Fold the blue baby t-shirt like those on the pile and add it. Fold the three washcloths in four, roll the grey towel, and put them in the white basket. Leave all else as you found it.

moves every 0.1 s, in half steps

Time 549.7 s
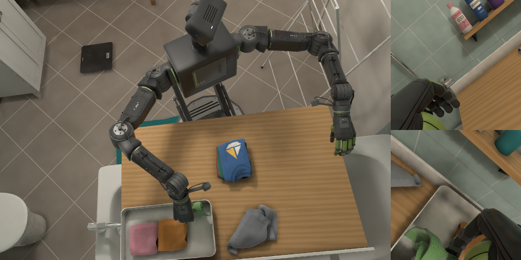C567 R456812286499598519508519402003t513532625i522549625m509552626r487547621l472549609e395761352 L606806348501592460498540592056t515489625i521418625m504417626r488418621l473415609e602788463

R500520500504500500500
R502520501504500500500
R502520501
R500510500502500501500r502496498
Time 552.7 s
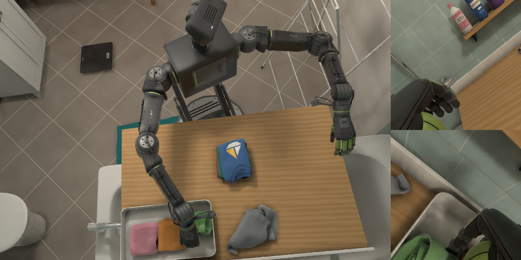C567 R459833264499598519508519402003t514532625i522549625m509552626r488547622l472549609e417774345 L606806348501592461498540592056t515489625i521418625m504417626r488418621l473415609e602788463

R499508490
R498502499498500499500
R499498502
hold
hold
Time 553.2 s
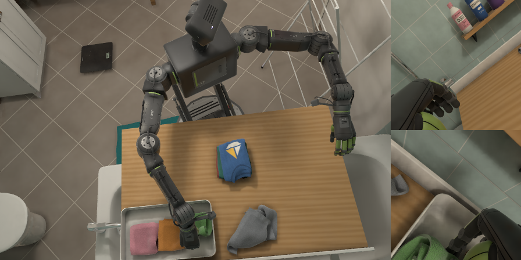C567 R459834263499599517508517402003t514532625i522549625m509552626r488547622l472549609e418775345 L606806348501592460498540592056t515489625i521418625m504417626r488418621l473415609e602788463

hold
R498502495496500500500
R499508488491500500500
R499510486491500500500
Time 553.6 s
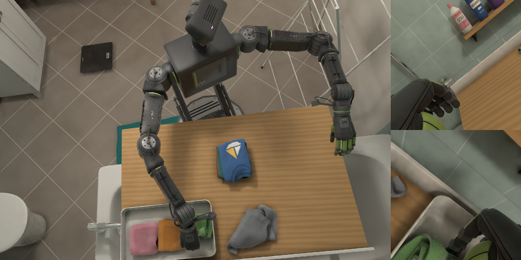C567 R459836261499599513509513401003t514532625i522549625m509552626r488547622l472549609e418776345 L606806348501592460498540592056t515489625i521418625m504417626r488418621l473415609e602788463

R499510486491500500500
R499510486491502500500
R499510488492502498500
R499504493
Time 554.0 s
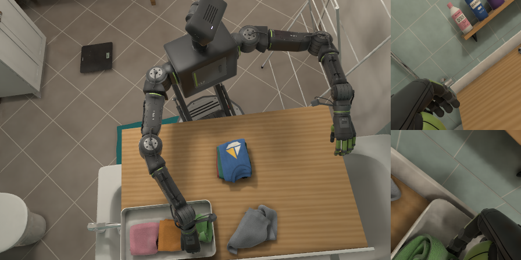C567 R459838258499600508508508401003t514533624i522550625m509552626r488547622l472549609e419778345 L606806348501592460498540592056t515489625i521418625m504417626r488418621l473415609e602788463

R498498499498500499500
hold
R497498501
R497498501
hold
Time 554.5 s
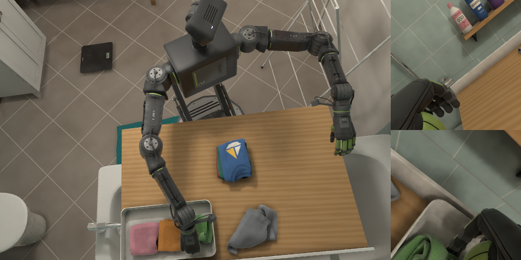C567 R459838257500600508508508401003t514533624i522550625m509552626r488547622l472549609e419779345 L606806348501592460498540592056t515489625i521418625m504417626r488418621l473415609e602788463

hold
Rt506540481i497478489
Rt505530488i498487494m496493496r500502499l499505501
Rt502508497i500505499m496505498r500513500l498513501
Rt501493500i499518500m497515500r499521500l500519500
Rt501490500i499518499m498513499r500518500
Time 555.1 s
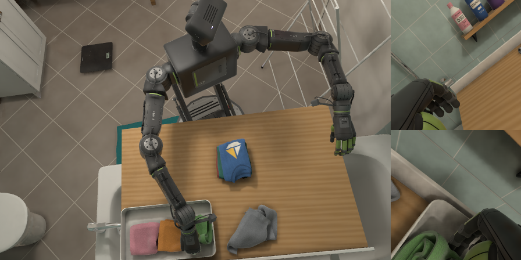C567 R459838257500600508508508401010t514533624i522558626m505559626r487559622l471561610e419779345 L606806348501592460498540592056t515489625i521418625m504417626r488418621l473415609e602788463

Rt501488501i498515499m498513499l501507499
Rt500494500i499506500m499506499l501505499
Rt500499500i500501500m500502500
Ri500498500
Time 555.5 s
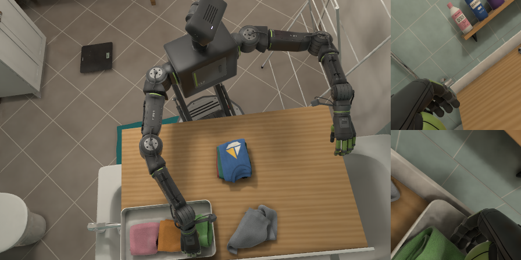C567 R459838257500600507508507401033t515523624i521571625m504571625r487570622l473570609e419779345 L606806348501592460498540592056t515489625i521418625m504417626r488418621l473415609e602788463

Rm500499500
Ri500499500
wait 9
R498490504
R498482504
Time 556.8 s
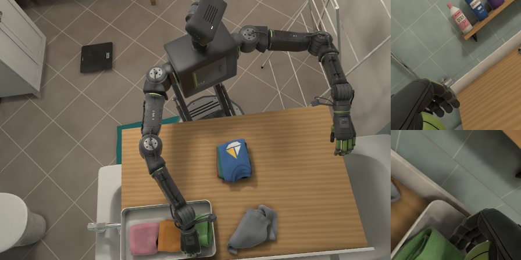C567 R459837257500600507508507401031t515524624i521570625m504570625r487570622l473571609e419778345 L606806348501592461498540592056t515489625i521418625m504417626r488418621l473415609e602788463

R498478504
R497480505
R497482505
R498480504e504486502
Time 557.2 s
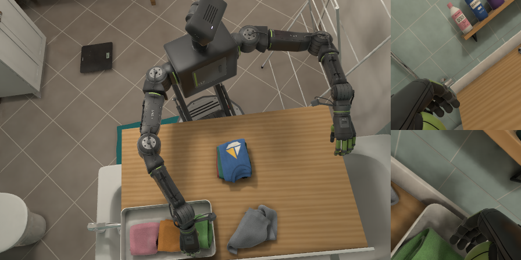C567 R459833258500600507508507401031t515524624i521569625m504570625r487570622l473571609e418776345 L606806348501592460498540592056t515489625i521418625m504417626r488418621l473415609e602788463

R499474506
R500468509497500501500
R499468511
R499468511498500499500
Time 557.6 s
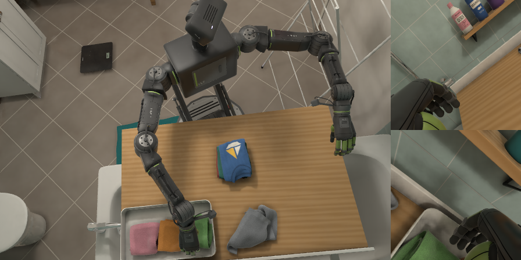C567 R459827259499600506508506401031t515524624i521569625m504570625r487570622l473571609e416772345 L606806348501592460498540592056t515489625i521418625m504417626r488418621l473415609e602788463

R499468511
R500470509498500499500
R501480507
hold
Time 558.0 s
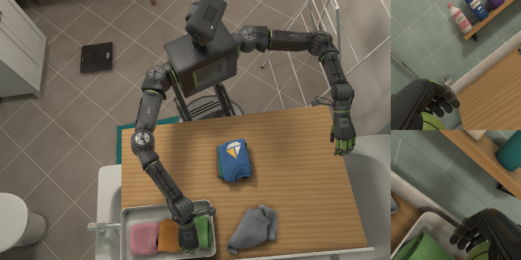C567 R460822260500600505508505400031t515524624i521569625m504570625r487570622l473571609e413769346 L606806348501592460498540592056t515489625i521418625m504417626r488418621l473415609e602788463

hold
hold
hold
R496490516498494499500 L469498486500502500500t500494500i500505500m500506500r500505500l500506500
R496480529496490500500 L439500469500506500500
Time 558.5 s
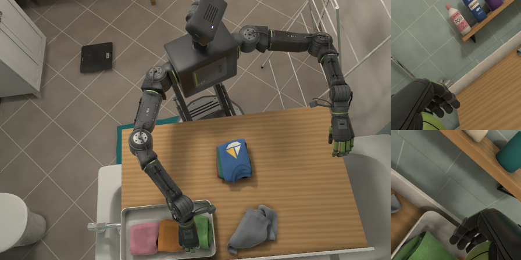C567 R459821262500600504511504401031t515524624i521569625m504570625r487570622l473571609e411769346 L602806346500592461499539592051t515486625i521420625m504420626r488420621l473418609e602788461

R495474531496490500500 L425500462500510500500i500505500m500506500r500505500l500505500
R496474532496490498500 L427500463500510500500t500496500i500504500m500504500r500504500l500503500e492502455
R498474533496488498500e467482511 L430502462498508499500t500491499i500505500m500503499e492500457
R498476533496488500500 L431502463498508499500t500498500i500502500m500501500
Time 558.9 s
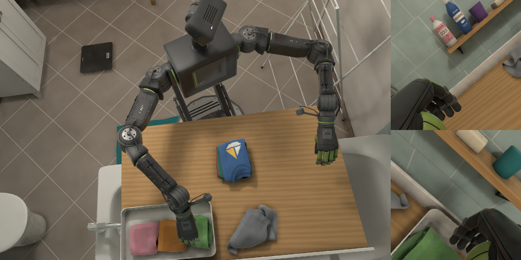C567 R459816268500600501518501402031t515524624i521569625m504570625r487570622l473571609e402765349 L588807338498592460504540592040t515480624i521425625m504425625r488424621l472422609e600789452

R498476533496490500500 L431502463499508502500t500489498i500506499m500503499l500501500
R498476533496490498500 L431502463499508502500t500503500i500499500m500499500
R498474533496488498500 L430502465498510499500m500499500
R498474533496488498500 L430502465498510499500
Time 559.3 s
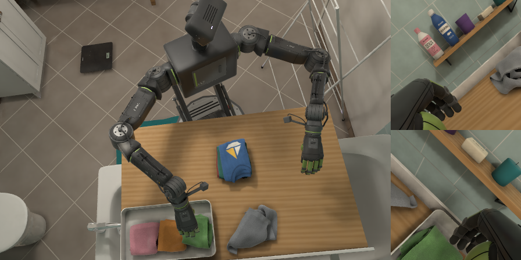C567 R459810276501600497527497404031t515524624i521569625m504570625r487570622l473571609e395763352 L571808328495592460512540591039t515479624i521426625m504426625r488425621l472423609e597791442

R497476535496490500500 L431504463497508501500
R497480539496490500500 L431506463497508501500
R499484545496486498500 L429512464497508501500e474506452
R498488549495482497500 L428518466497508501500e473504454
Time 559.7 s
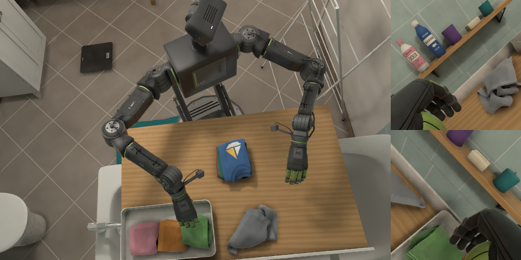C567 R458807284502600494537493407031t515524624i521569625m504570625r487570622l473571609e387762356 L555810319492591459517542589040t515481624i521426625m504425625r488425621l472423609e591792431

R498490554493482496500 L428522466497508501500e468512453
R499492556493482496500 L426522465497510501500
R501494557493482496500 L426524465496510500500
R501494557495482497500 L428526466495508502500
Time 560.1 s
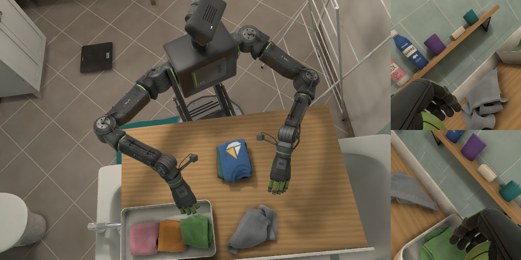C567 R458806296506599489549487414031t515524624i521569625m504570625r487570622l473571609e378765361 L539816311489590458523543587040t515481624i521426625m504425625r488425621l472423609e584795420

R499494556495482497500 L428524466496508503500
R501492557494482494500 L428524466497508501500
R501492557494482494500 L428524466496508500500
R500494555495482497500e473506524 L432522470496508500500
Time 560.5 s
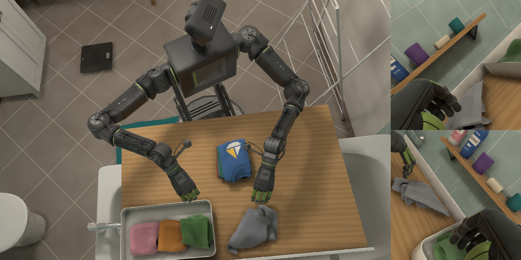C567 R458805308512598485559481422031t515524624i521569625m504570625r487570622l473571609e370768367 L522822302486589457528545584040t515481624i521426625m504425625r488425621l472423609e573800411

R500496534 L459514483497506501500
R502496513500496500500
R503498504
R503498504500500500500
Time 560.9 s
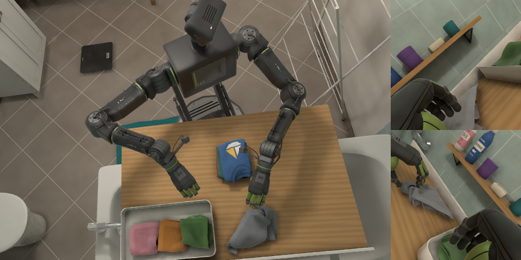C567 R458804311512598485562481424031t515524624i521569625m504570625r487570622l473571609e368768369 L519823300485589457530546584040t515481624i521426625m504425625r488425621l472423609e569801408

R501498503
hold
hold
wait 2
L503496504
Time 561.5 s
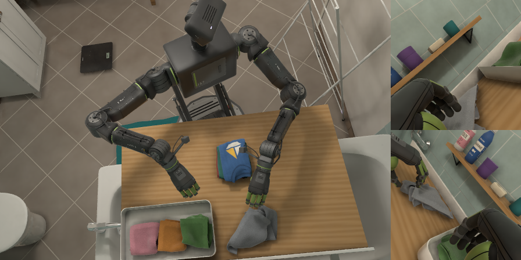C567 R458805311512598485562480424031t515524624i521569625m504570625r487570622l473571609e368768369 L519823300485589456530546584040t515481624i521426625m504425625r488425621l472423609e569801408

hold
hold
hold
L500514496495488502500
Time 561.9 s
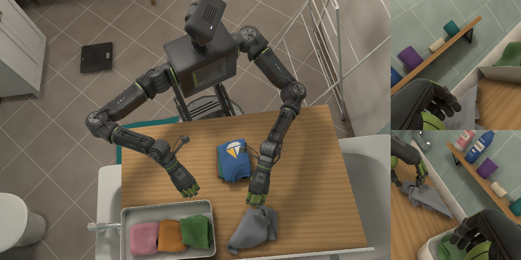C567 R458805311512598485562480424031t515524624i521569625m504570625r487570622l473571609e368768369 L520823300485588456529547584040t515481624i521426625m504425625r488425621l472423609e570801408

L498530487486476504500
L494536486484472505500e467564503
L494532486485472503500e458562502
L498526487490482501500
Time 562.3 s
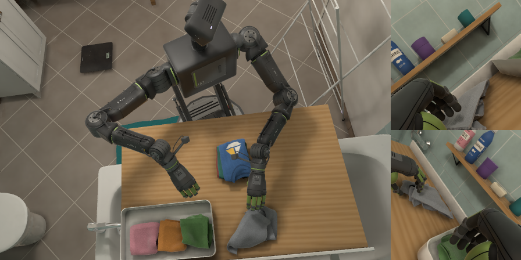C567 R458804311512598485562480424031t515524624i521569625m504570625r487570622l473571609e368768369 L518831296492583445511556582040t515481624i521426625m504425625r488425621l472423609e563813409

R503498504 L499522488
L499518488
L499516488
L498510487
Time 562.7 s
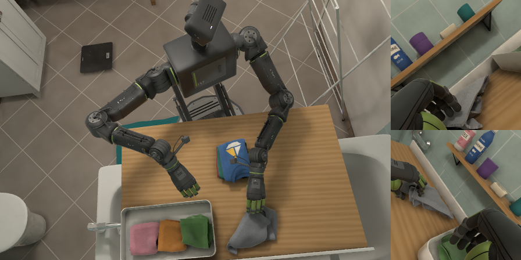C567 R458805311512598485562481424031t515524624i521569625m504570625r487570622l473571609e368768369 L518835293493583444510556582040t515481624i521426625m504425625r488425621l472423609e559816408

L498504487
L498500487
L499500488
L501498494
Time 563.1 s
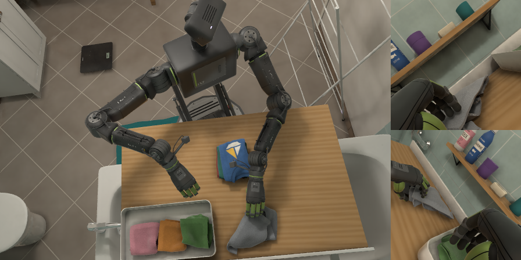C567 R458805311512598485562480424031t515524624i521569625m504570625r487570622l473571609e368768369 L518836290493583444510556582040t515481624i521426625m504425625r488425621l472423609e556815406

hold
hold
L499498502t500495500i500505500m500505500r500504500l500505500
L500498500
L500496500i500505500m500505500r500504500l500505500
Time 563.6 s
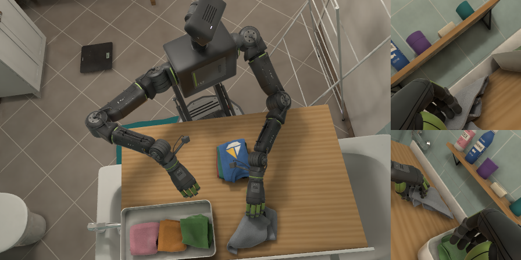C567 R458805311512598485562480424031t515524624i521569625m504570625r487570622l473571609e368768369 L518836289493583444510556582032t515477624i521430625m504430625r488428621l472427609e556814405

L500496500t500497500i500505500m500505500r500504500l500505500
L502496501t499497500i500505500m500505500r500504500l500505500
L502496501t499497500i500505500m500505500r500504500l500505500
L503496499t500497500i500505500m500505500r500504500l500505500
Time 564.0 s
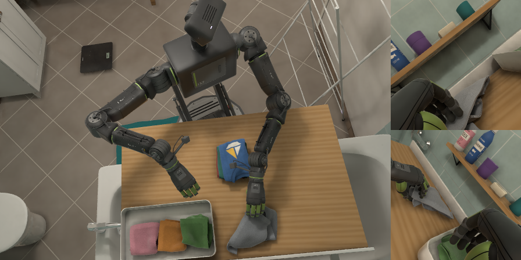C567 R458805311512598485562480424031t515524624i521569625m504570625r487570622l473571609e368768369 L518836289493583444510556582023t515474624i521436625m504436625r488433621l472433609e555814405

Lt500496500i500505500m500505500r500504500l500505500
L500496500t500496500i500505500m500505500r500504500l500505500
L500496500t500496500i500505500m500505500r500504500l500505500
Lt500496500i500505500m500505500r500504500l500505500
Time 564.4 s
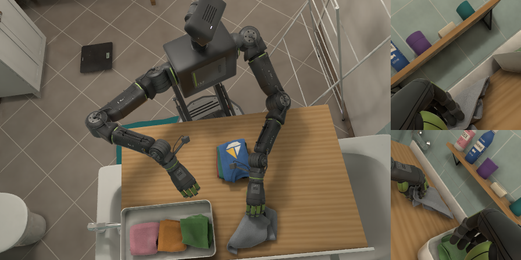C567 R458805311512598485562480424031t515524624i521569625m504570625r487570622l473571609e368768369 L518836288493583444510556582012t515469624i521442626m504442625r488438621l472440609e555813405

Lt500496500i500505500m500505500r500504500l500505500
Lt500496500i500506500m500505500r500504500l501505500
Lt500496500i500506500m500505500r500504500l501505500
Lt500496500i500506499m500505500r500504500l500505500
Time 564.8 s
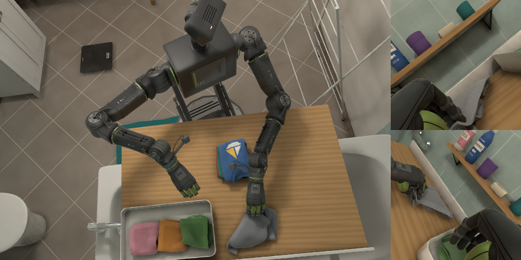C567 R458805311512598485562480424031t515524624i521569625m504570625r487570622l473571609e368768369 L518836288493583444510556582002t515465624i521448626m504448626r488443621l473446609e555813405

Lt500495500i500506498m500506499r500504500l500505500
Lt500494499m500506499r500504500l500504500
Lt500496499i500502499m500502499r500508500
Lt501482494i499510496m501505497
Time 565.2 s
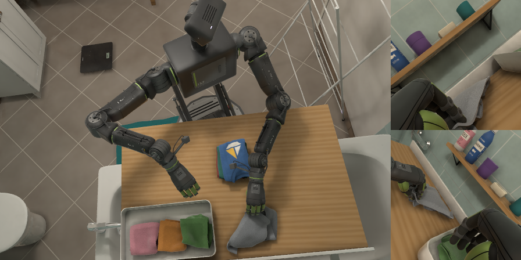C567 R458805311512598485562480424031t515524624i521569625m504570625r487570622l473571609e368768369 L518836288493583444510556582001t515465625i521449626m504450626r487450622l472451609e555813405

Lt503468486i498518493m501509495
Lt505460478i497523489m501512493
hold
Lt505461478i498523488m501512493
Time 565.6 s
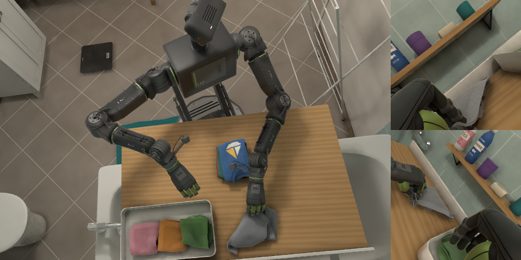C567 R458805311512598485562480424031t515524624i521569625m504570625r487570622l473571609e368768369 L518836288493583444510556582000t516462624i521449626m504450626r488453621l472451609e555813405

hold
Lt505462479
L503490504502500501500
L503476506505500498500
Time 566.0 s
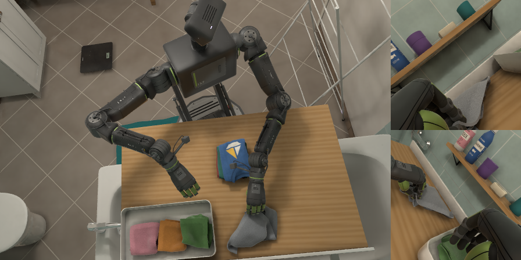C567 R458805311512598485562480424031t515524624i521569625m504570625r487570622l473571609e368768369 L518835288493583445510556583000t516462624i521449626m503452625r488453621l472451609e555813405

L503464506508500498500
L503462506509500500500
L503462506509500500500
L502462508508500498500
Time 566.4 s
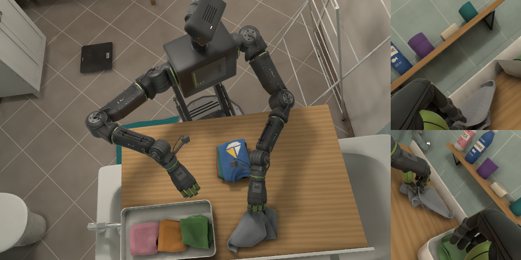C567 R458805311512598485562480424031t515524624i521569625m504570625r487570622l473571609e368768369 L519827289494587451510550586000t516461624i521449626m503452625r488453621l472451609e557806403

L503470506505500498500
L504484505
L503494504502500501500
hold
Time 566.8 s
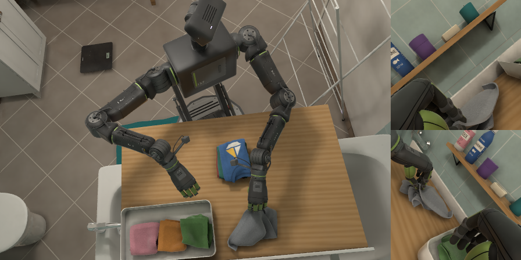C567 R458805311512598485562480424031t515524624i521569625m504570625r487570622l473571609e368768369 L519824290494588452511548587000t516461624i521449626m503452625r488453621l472451609e558803402

hold
hold
R502494505502502496500 L508472507497500501500
R503490506503506490500 L515446510496500500500e520476502
R503486506504506488500 L517434511494500499500e523468503
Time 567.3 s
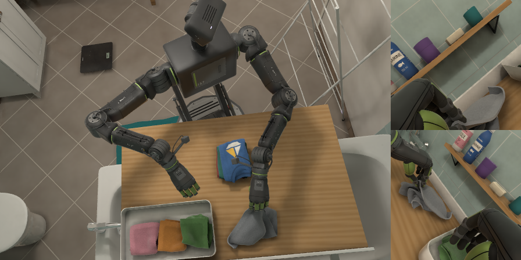C567 R459804311516598486560479422031t515524624i521569625m504570625r487570622l473571609e367768369 L521819290494587451511549586000t516461624i521449626m503452625r488453621l472451609e561801402

R502488508506506489500 L516436513495500502500
R503488506506506489500 L517438511495500502500
R505490507506506489500 L517438511496500500500
R503488506504506488500 L518436509496500500500
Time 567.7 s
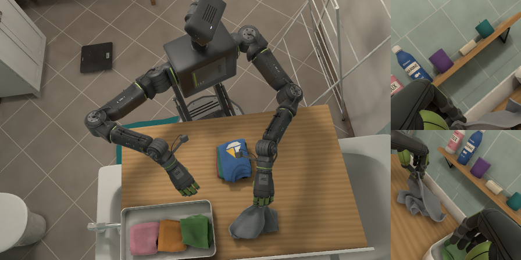C567 R460802312523597489554478419031t515524624i521569625m504570625r487570622l473571609e366769370 L524805292494585448510553584000t516461624i521449626m503452625r488453621l472451609e565796404

R502488508504508488500 L517436511495500502500
R504488509506508489500 L518438512495500502500
R507488508506506489500 L520438513495500502500
R511488508504506488500 L525440516496500500500
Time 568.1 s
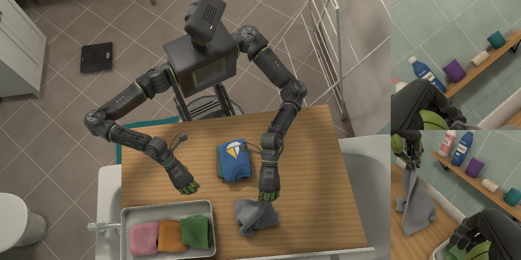C567 R461799313531595492548477415031t515524624i521569625m504570625r487570622l473571609e365769371 L528792294493583444510556582000t516461624i521449626m503452625r488453621l472451609e568790405

R513488509504506488500 L531440519493500501500
R517486511506506489500 L532440522493500501500e525470516
R519484510506506489500 L533440523496500500500e522470514
R519484510504506488500 L535440523496500500500e521474516
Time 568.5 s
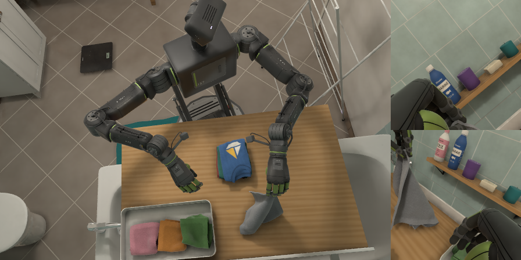C567 R464797315538592494542477412031t515524624i521569625m504570625r487570622l473571609e366769370 L534779298493580441510560580000t516461624i521449626m503452625r488453621l472451609e573784408

R518486509504508488500 L536442522495500502500
R518486509504508488500 L536438522493500501500
R517486511507506488500 L534442521495500502500
R517486511507506488500 L536440522495500502500
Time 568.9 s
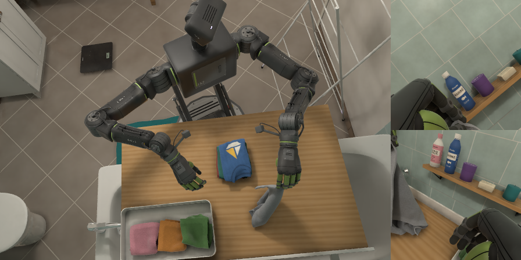C567 R468795316545589494535476409031t515524624i521569625m504570625r487570622l473571609e366769370 L541768302493578438510563577000t516461624i521449626m503452625r488453621l472451609e578780412

R518484509504506488500 L536440522495500502500
R519484510504506488500 L536440522494500499500
R521486511506508489500 L535440523494500499500
R523486512506508489500 L536442526495500502500
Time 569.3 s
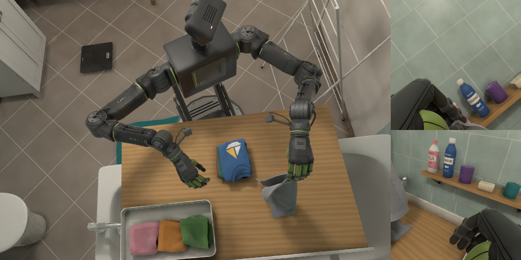C567 R473791318554584496527478406031t515524624i521569625m504570625r487570622l473571609e368768368 L549753307492575434510566574000t516461624i521449626m503452625r488453621l472451609e581775415

R529484513505508487500 L535444528495500502500
R540484515507508483500 L534446534495500502500
R550484518509510480500e527482480 L535448540495502502500
R559482518510512478500e534480475 L534452546496502500500
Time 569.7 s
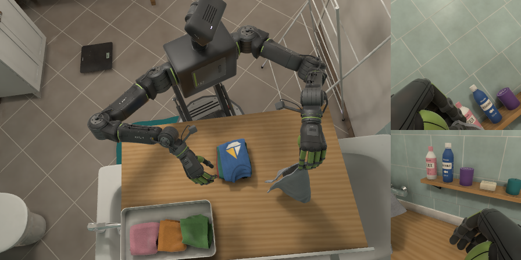C567 R481788321563577496518480404031t515524624i521569625m504570625r487570622l473571609e372766365 L557742313491572431509569571000t516461624i521449626m503452625r488453621l472451609e584771419

R562480520510514478500 L535452549496502500500
R564482521510514478500 L535454549495502502500
R565482519510512478500 L533454548495504502500e520486534
R565482519510512478500 L531454548495504502500e519484533
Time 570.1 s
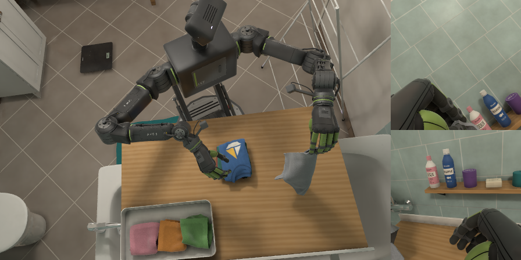C567 R496784325575566495506486401031t515524624i521569625m504570625r487570622l473571609e382763358 L564732323489569429510572568000t516461624i521448626m503452625r488453621l472451609e589768426

R565482519510514478500 L532452549495502502500e514488525
R564484521510514478500 L533454548496502500500
R559484518510512478500 L531456544496502500500
R535488512 L516472529
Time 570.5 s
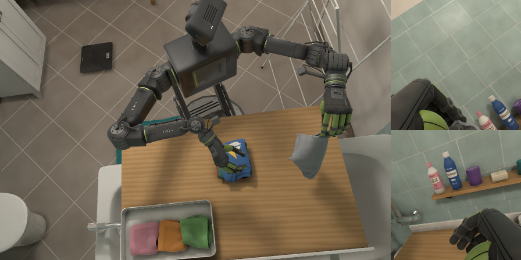C567 R509781328583555492495492400031t515524624i521569625m504570625r487570622l473571609e396763352 L571723332488567426511575566000t516461624i521448626m503452625r488453621l472451609e591766432

R511494506502502496500
hold
L496496500
hold
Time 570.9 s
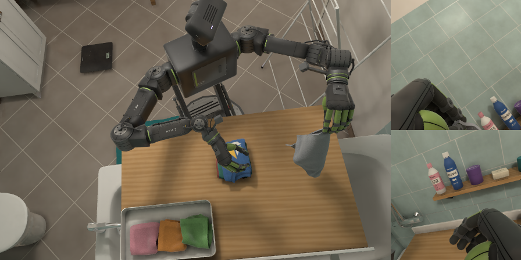C567 R512780329585552491493494400031t515524624i521569625m504570625r487570622l473571609e397762351 L572721334487566426511575565000t516461624i521448626m503452625r488453621l472451609e591765432

hold
R497500501
L497498501
hold
